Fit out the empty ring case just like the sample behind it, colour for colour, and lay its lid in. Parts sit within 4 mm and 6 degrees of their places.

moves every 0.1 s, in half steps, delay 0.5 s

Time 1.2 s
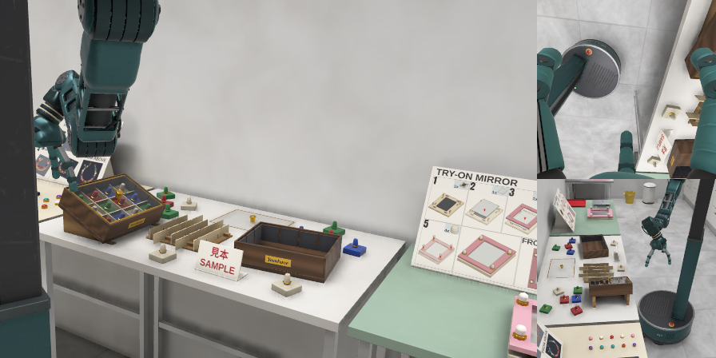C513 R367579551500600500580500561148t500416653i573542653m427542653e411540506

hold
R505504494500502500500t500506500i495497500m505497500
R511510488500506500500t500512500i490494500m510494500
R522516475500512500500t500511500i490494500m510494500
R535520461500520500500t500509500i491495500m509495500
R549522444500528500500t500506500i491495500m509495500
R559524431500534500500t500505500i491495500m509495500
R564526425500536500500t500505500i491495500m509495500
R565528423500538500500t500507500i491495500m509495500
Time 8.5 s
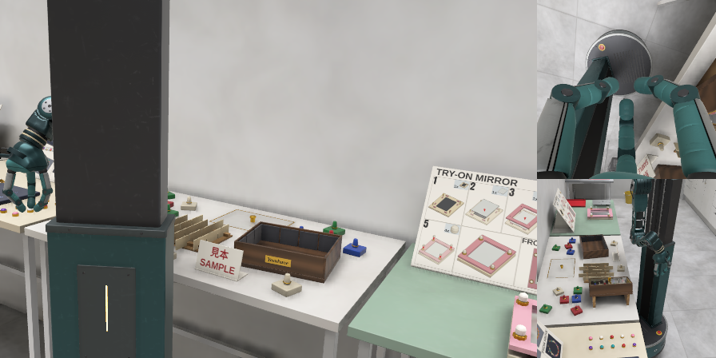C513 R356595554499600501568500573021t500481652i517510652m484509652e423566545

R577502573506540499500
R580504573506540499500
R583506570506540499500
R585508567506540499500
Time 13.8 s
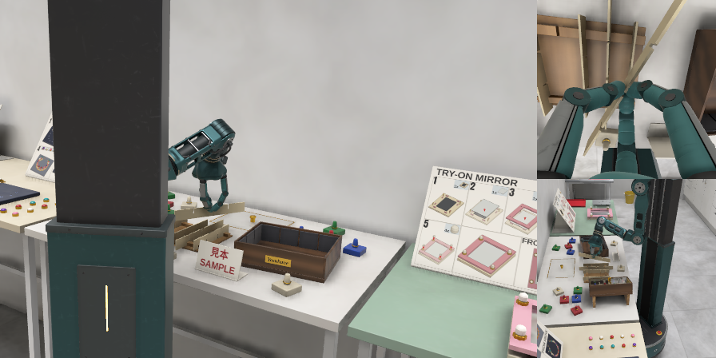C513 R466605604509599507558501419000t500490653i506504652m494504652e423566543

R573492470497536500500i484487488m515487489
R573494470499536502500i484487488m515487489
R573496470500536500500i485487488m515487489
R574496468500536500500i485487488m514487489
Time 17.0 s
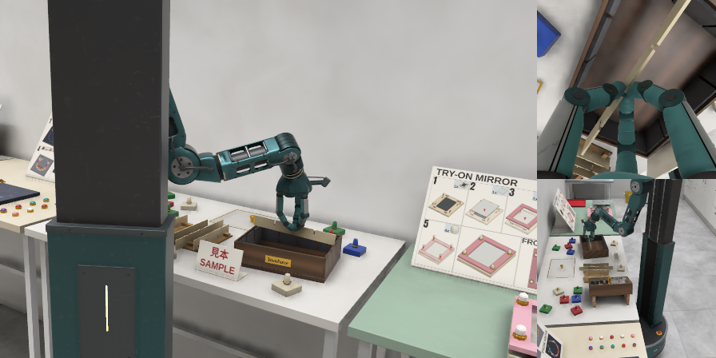C513 R524609581508600502466504406000t500490652i507504652m494504652e450562550

R496506499i488485490m511486491
R495504496i488485490m511486491
R498502493i488485490m511486491
R496502492i488485490m510486491
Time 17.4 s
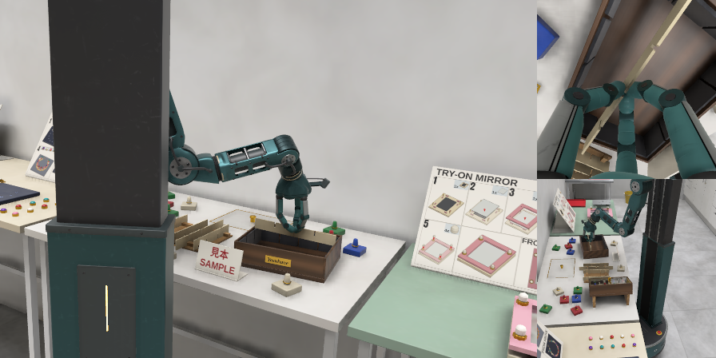C513 R524610581510599501466505406000t500490652i507504652m494504652e449563550

R498504499500500497500i488485489m510486490
R499506504i488485490m510486491
R499506504i488484490m510486491
R500506503i488484489m510486491
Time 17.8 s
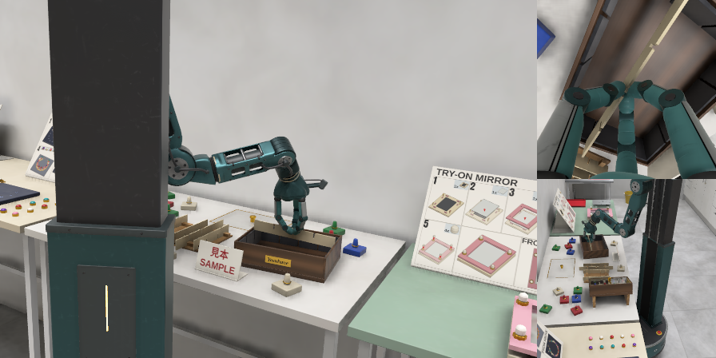C513 R524611580512599500466504406000t500490652i507504652m494504652e447563550

R499506502i489484489m510486491
Ri489484489m510485491
R499500502t500520488i489484489m510485491
Ri489484489m509485491
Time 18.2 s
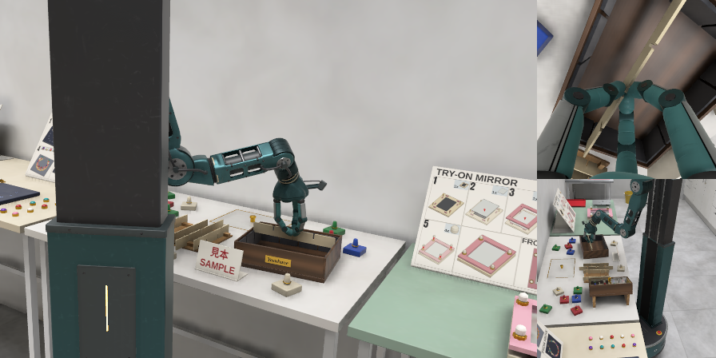C513 R524612580513599500466504406000t500490652i507504652m494504651e446563549

R499500502i489484490m509485492
R498508503i489484490m509485492
R498516503500500497500i489484490m509485492
R498524503i489484489m509485491
R496528502i489484489m509485491
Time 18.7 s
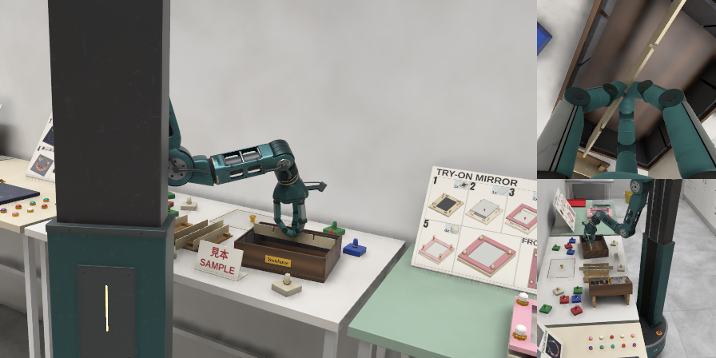C513 R524613580513599500466504406000t500490652i507504652m494504651e446563549

R496530502i489484489m509486491
R496528502i489484490m509486492
R498522503i489484490m509486492
R498518503i489484490m509486492
Ri489484490m509486492
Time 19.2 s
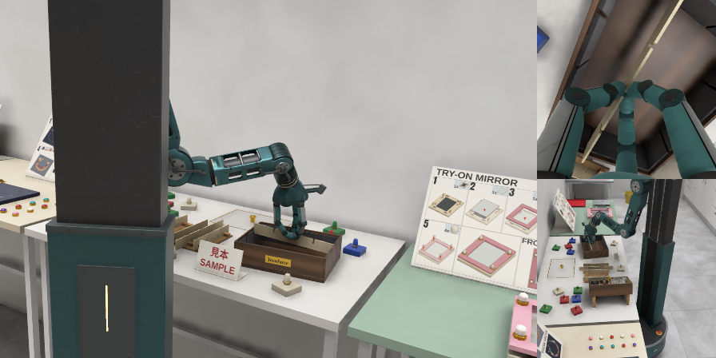C513 R524616580514599499466504406000t500490652i507504652m494504652e446564549

R499506502i489484490m509486492
Ri489484490m509486492
Ri490484490m509486492
Rt500515491i492488493m507489494
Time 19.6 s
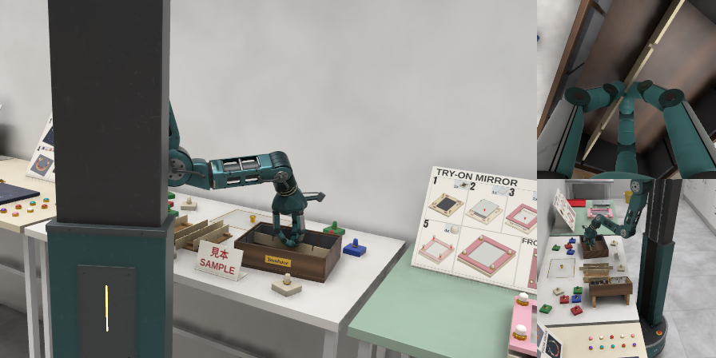C513 R524621581514599499466504406000t500490652i506504652m494504651e445564549

R499500502t500505497i497496498m502496498
Rt500499500i501500500m499500500
R500498503t500499500i501501500m499501500
R500496503t500499500i502501500m498501500
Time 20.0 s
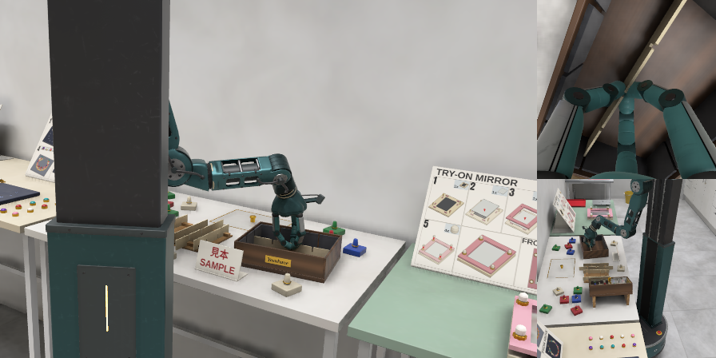C513 R524622581514599500466504406000t500490652i506504652m494504651e445564549

R502488501t500498500i502501500m498501500
R502474501t500495500i506503500m494503500
R502450501500500500500t500492499i509505500m491505500
R499434502t500495500i510506500m490506500
R493436502500494500500i505503501m495503501
R484450505499490502500i501501500
R470466510499482502500i499499500m501499500
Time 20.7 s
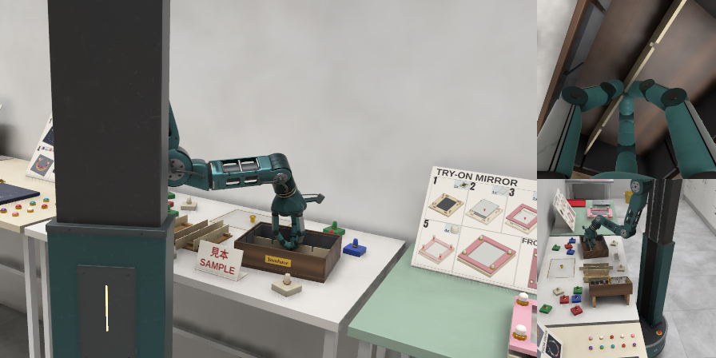C513 R523621581514599500466504406005t500487653i509505652m491505652e445564549

R458480516499474502500m501499500
R447492520500468500500
R442498521498464499500
R436504522497460500500
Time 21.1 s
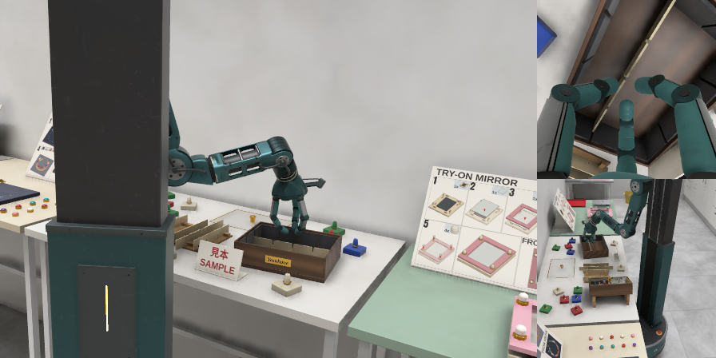C513 R523610581514599500468505406024t500480653i518510652m482510652e445564549

R438508523499460502500
R438510523499462502500
R439512521499462502500
R439512521500462500500
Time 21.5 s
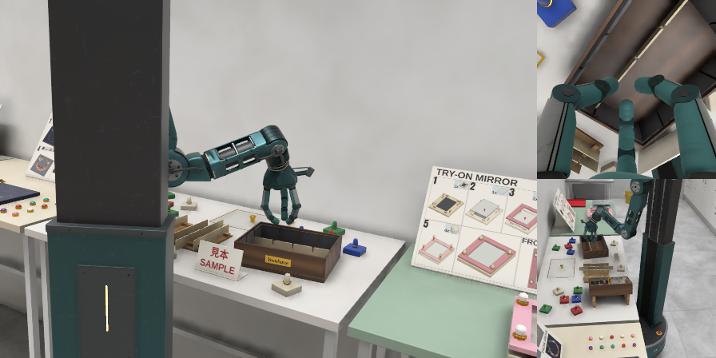C513 R516604583514599501481504402023t500481653i517510652m483510652e442564549

R438514523500462500500
R438514523500462500500
R439514524500462500500
R438516523499462502500
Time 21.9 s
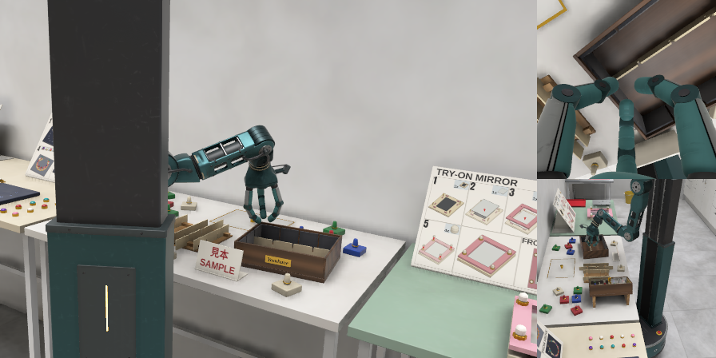C513 R501606589513599504513502401022t500481653i517510652m483510652e435566548

R439516521499462502500
R439516521500462500500
R439516521500462500500
R439516521500462500500
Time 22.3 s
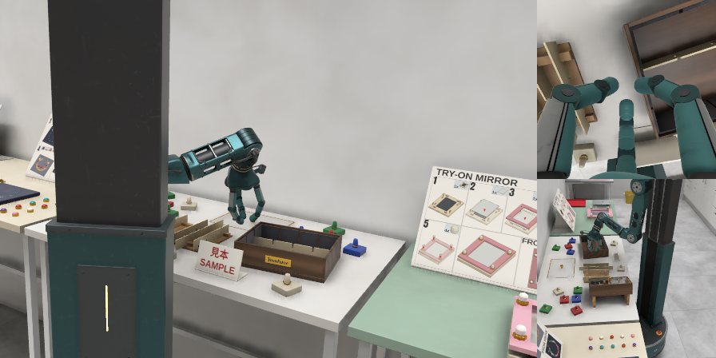C513 R488608594512599507540502408022t500481653i517510652m483510652e429566547

R440516523500462500500
R447516520500466500500
R456518515500472500500
R470518510500482500500
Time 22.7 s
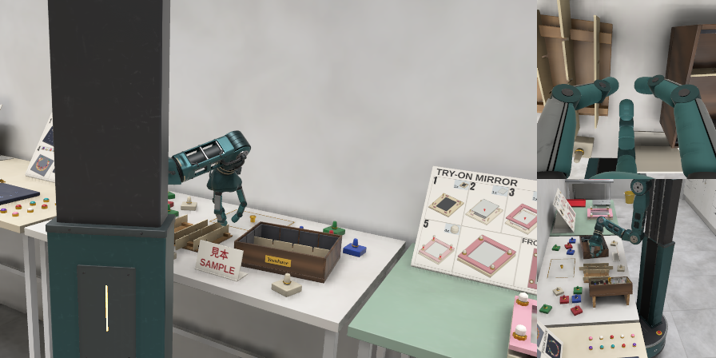C513 R475612599510599510564501423022t500481653i517510652m483510652e425566545

R482514507500490500500
R492508504
R496502502502498501500
hold
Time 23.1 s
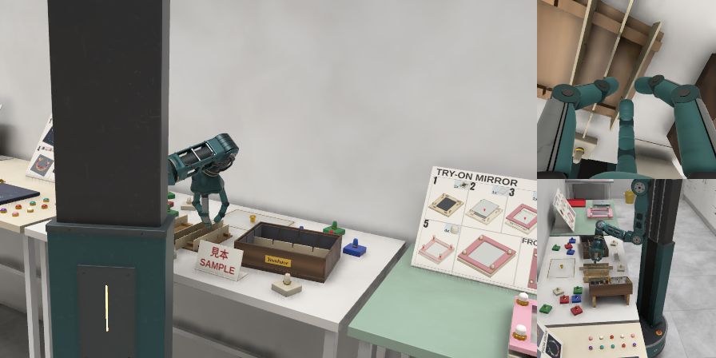C513 R462615603508599512583500444022t500481653i517510652m483510652e423566543

R500500500
R500502500t500504500i498499500m502499500
R500516500t500506500i496498500m504498500
R500528500497500500500t500506500m504498500
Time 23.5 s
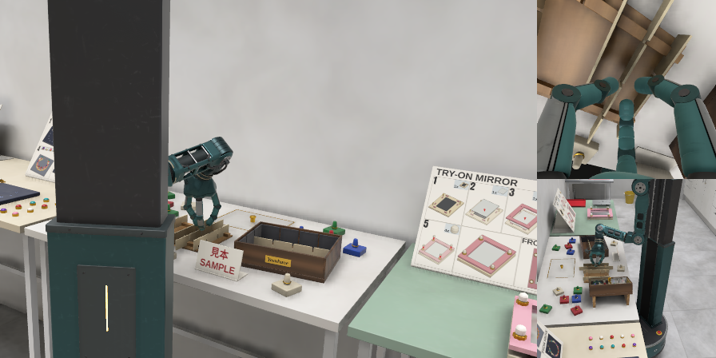C513 R458618605508599512588499452022t500481653i517510652m483510652e423566543

R500526500t500506500i496498500m504497500
R499516502t500506500i496498500m504497500
Rt500506500i496498500m504497500
Rt500501499i496498500m505497500
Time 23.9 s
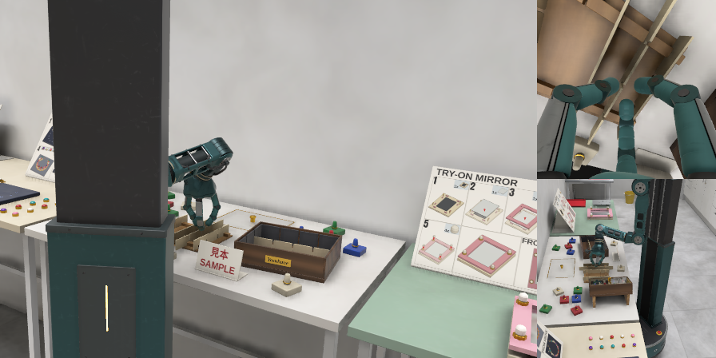C513 R457619605507599513588500452020t500483653i516509652m484509652e423566543

Rt500500499i495497500m500500499
Ri495497499
Ri494497499m499501499
R500496500t500504498i496497497m504498498
